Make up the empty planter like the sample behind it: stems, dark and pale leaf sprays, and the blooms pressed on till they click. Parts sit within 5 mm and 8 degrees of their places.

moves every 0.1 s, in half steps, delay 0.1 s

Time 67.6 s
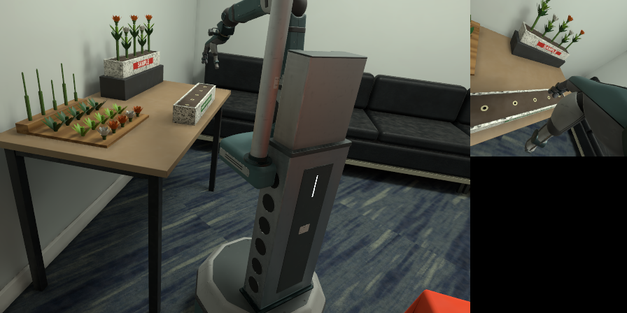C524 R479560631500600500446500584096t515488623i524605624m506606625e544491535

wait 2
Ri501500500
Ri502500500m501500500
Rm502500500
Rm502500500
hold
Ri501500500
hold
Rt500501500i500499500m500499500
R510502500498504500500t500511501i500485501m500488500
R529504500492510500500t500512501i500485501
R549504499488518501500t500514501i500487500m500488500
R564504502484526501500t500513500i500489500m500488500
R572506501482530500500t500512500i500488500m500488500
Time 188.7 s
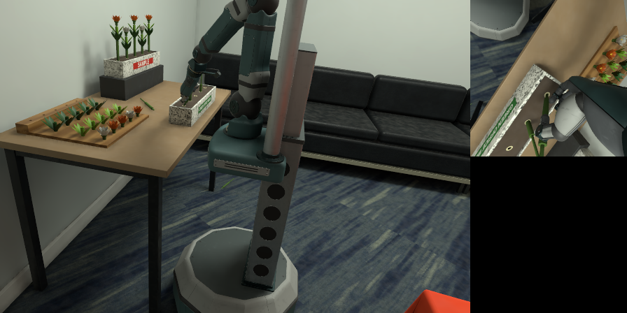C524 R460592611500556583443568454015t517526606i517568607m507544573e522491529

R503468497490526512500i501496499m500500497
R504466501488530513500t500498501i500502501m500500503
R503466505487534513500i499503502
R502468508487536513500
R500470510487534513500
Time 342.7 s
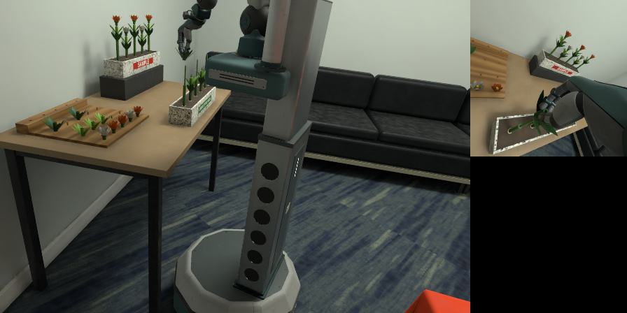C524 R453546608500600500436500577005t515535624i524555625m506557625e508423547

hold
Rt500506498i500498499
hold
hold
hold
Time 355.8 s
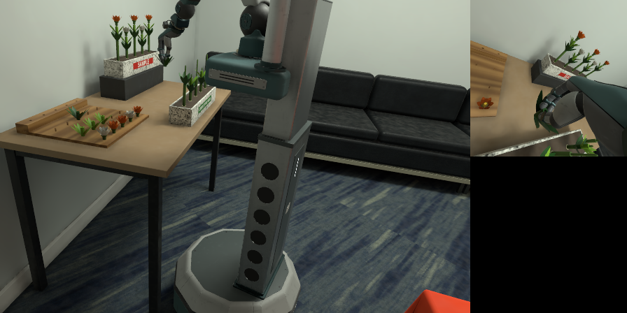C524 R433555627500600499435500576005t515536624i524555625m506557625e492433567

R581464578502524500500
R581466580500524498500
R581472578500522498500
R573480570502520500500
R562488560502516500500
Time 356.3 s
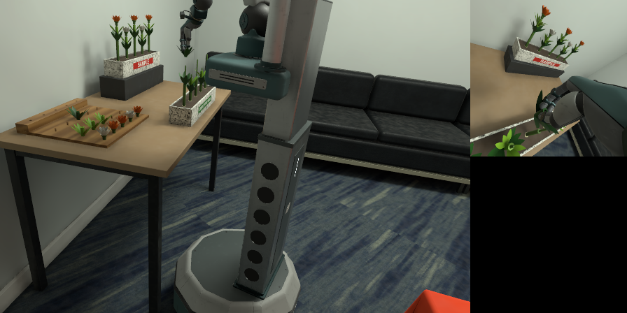C524 R452547647500600500452500588005t515536624i524555625m506557625e500432569

R548494543500512498500
R533500530500508500500
R520502518
R513502512502502500500t500507498i499495498
hold
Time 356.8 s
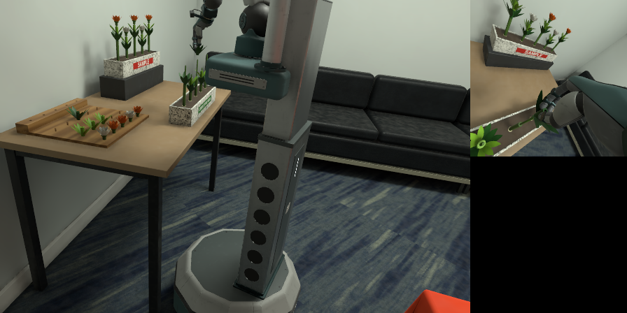C524 R461546655500600500459500591005t515536624i524555625m506557625e502433572

hold
R500500500
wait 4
R500500500
hold
hold
R498508498502496498500
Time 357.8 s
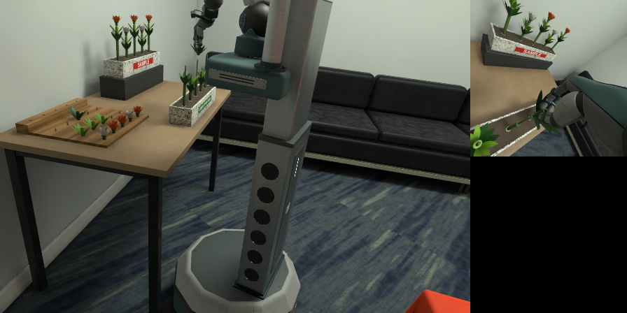C524 R462546656500600501460500591005t515536624i524555625m506557625e502433572

R496516499505492497500
R496518499505490497500
R498516498505492495500
R500516498
R500518498
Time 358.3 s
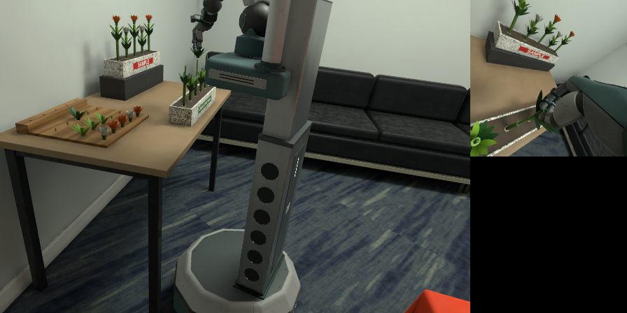C524 R461550656503600504454498589005t515536624i524555625m506557625e501434574

R500516500500500500500
R500514500
R500508500t502507498m500496497
hold
hold
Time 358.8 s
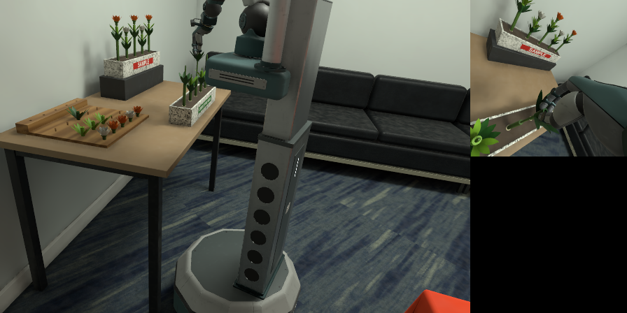C524 R461553656503600504453498588005t515536624i524555625m506556624e500435576

R500500500
hold
hold
R500544500t500503499i499498499m500498499
R500586500t499500500i500499500m500499500
R500598500t500498500i500502500m500502500
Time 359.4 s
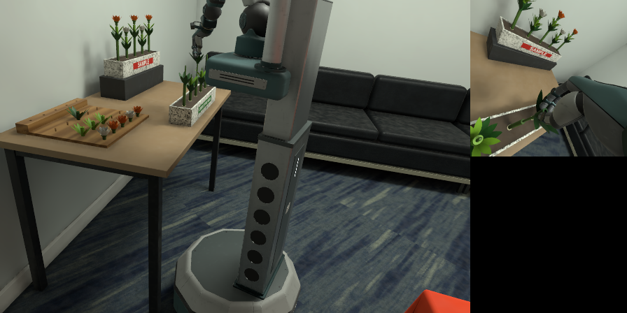C524 R461562655503600504453498588006t515534624i524555625m506557624e498439581

R500578500t500496500i500504500m500505500
R500542498t501490500i501513500m500512500
R500514498t500487500i500517500m500515501
Rt500491500i500513500m500510501
R502498500t499490501i500511501m500507501
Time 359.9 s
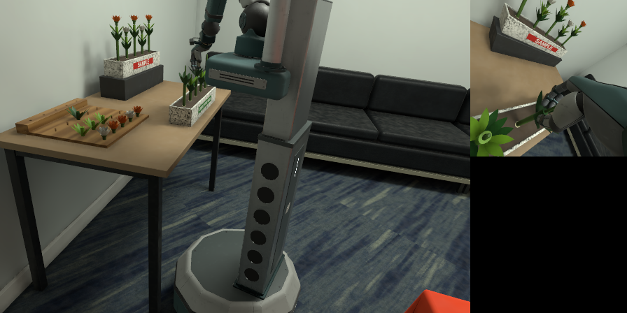C524 R461572656503600505453497588023t516529623i523566624m506570625e495445587

R502484500t499488501i500510501m500505501
R500468500t499488501i500510501
R496460499500500500500t499489500i500508501m500501500
R492462500502500502500t500497500i500501501m500499500
R482474500503498503500t500503500i500497500
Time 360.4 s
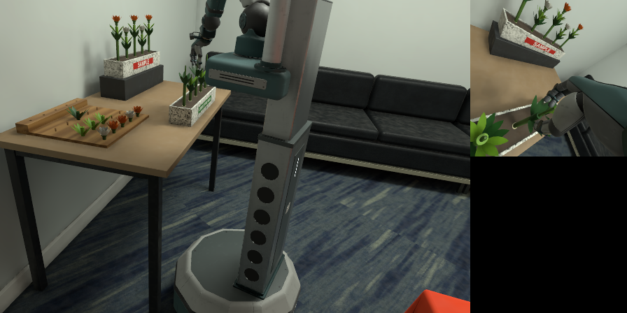C524 R460565655502600505453497588044t515516624i523577626m506574625e497441583

R473488500503498505500i500496500
R469500499506498507500t500504500i500497500m500499500
R469508499506500507500
R471516500506500507500
R476520503506500507500
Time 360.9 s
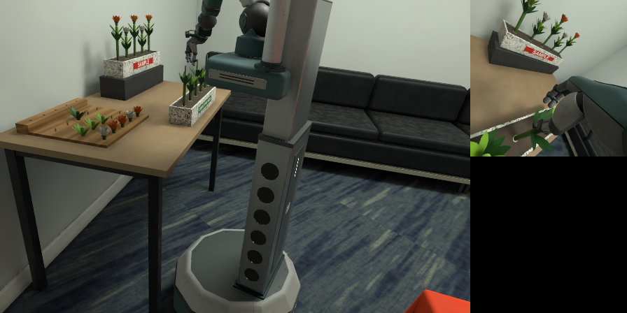C524 R453565656497600509453490588037t515521624i523573626m506572625e494442583

R482524504505500505500
R489528505503502505500
R491522516
R492514528
R495506534500502500500
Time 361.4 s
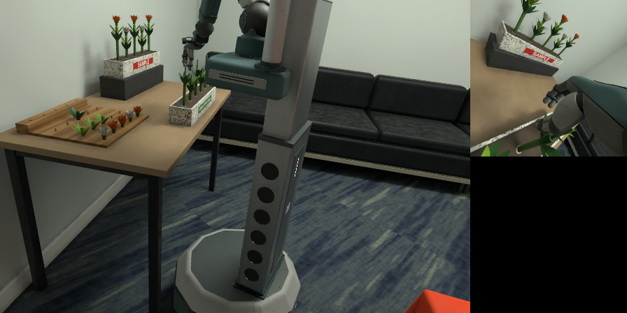C524 R450570658493599512454486588036t515521624i523573626m506572625e491446587

R499502531
R503500522500502500500
R505498513
R504498507
hold
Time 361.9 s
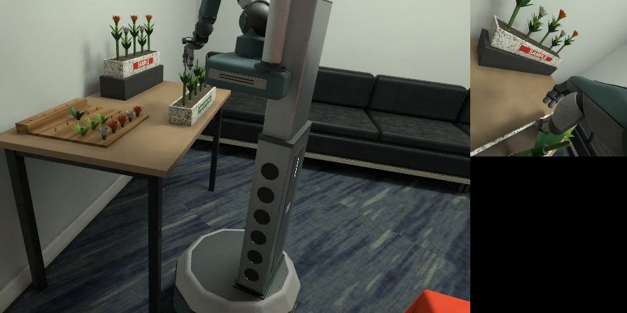C524 R450570664494599512456487589036t515521624i523573626m506572625e491449590

hold
hold
hold
R494478493t500504500i500494500m500495500
R485458487500496500500
R472452475500494500500t500504500i500494500m500495500
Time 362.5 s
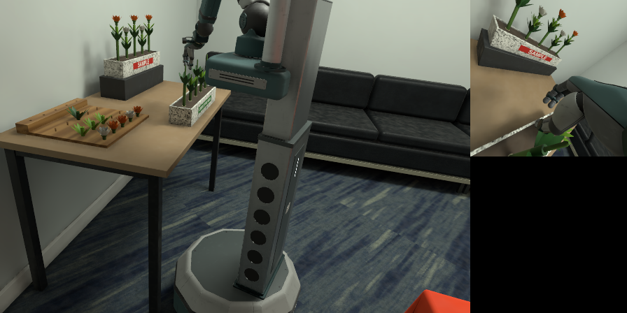C524 R449568664494599512455487588032t515523624i523570626m506570626e492447587

R462460465500490500500t500504500i500496500m500496500
R441476447500484500500t500504500
R422492433498480498500t500502499i500497499m500498499
R412508425498478498500t500506499i500496499m500496499
R411520423498478498500t500501500i500501500m501500500
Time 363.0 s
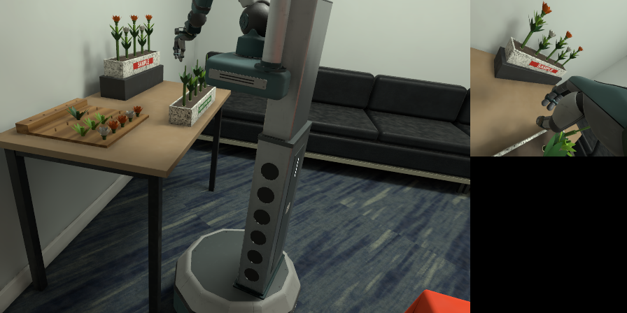C524 R435561651493599511444487582021t515528624i523564625m506565625e487442579

R411528423496478499500m500501500
R411532423496478499500
R414536425498478498500
R414538425497478497500
R414538425497478497500
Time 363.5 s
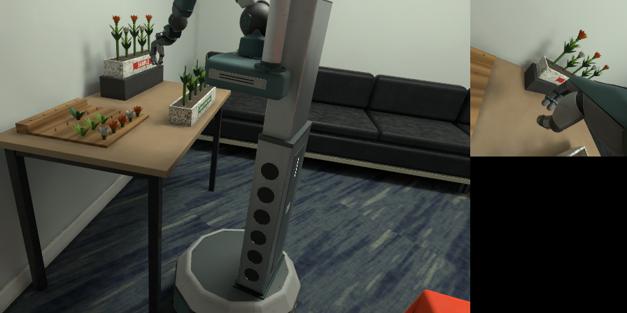C524 R413569632493600507428491569021t515529624i523565626m506565625e474448576

R414540425497478497500
R414540425497480497500
R414540425495480497500
R414540425498480498500
R416540424498480498500
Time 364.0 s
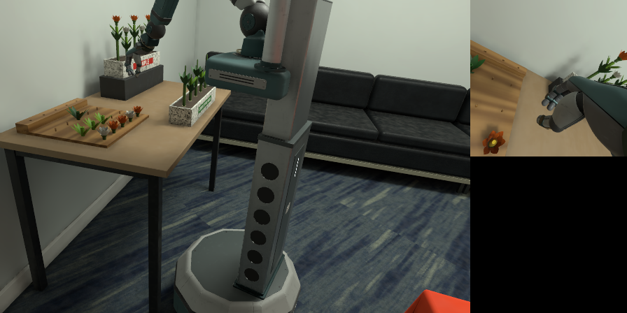C524 R394578615496600503417495556021t515529624i523565626m506565625e463455572

R416538426497482497500
R416538426497482497500
R416540426498482498500
R418542424500482498500
R418544426500482498500
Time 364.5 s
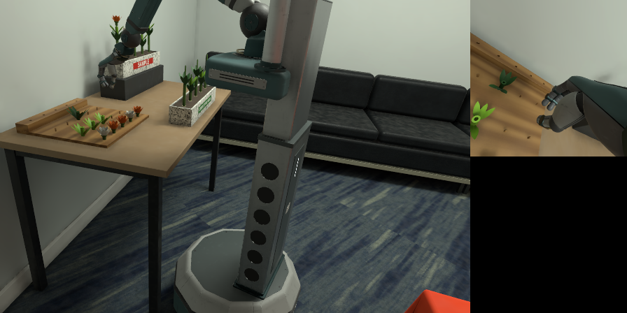C524 R372589596499600500409499541021t515529624i523565626m506565625e450468565

R421548429500484500500
R429550436500486500500
R437550444500488500500
R454542459
R472530473498496502500
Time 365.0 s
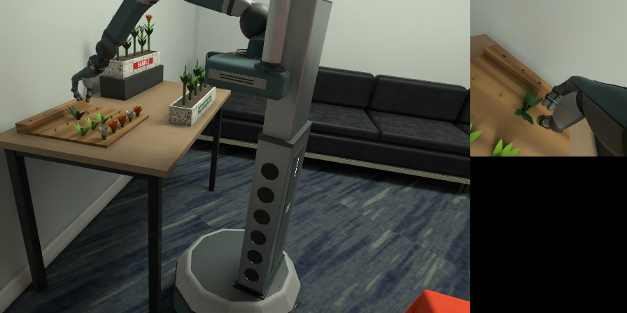C524 R352603577501600500404501527021t515529624i523565626m506565625e439489556

R487514487
R497504497
hold
hold
hold
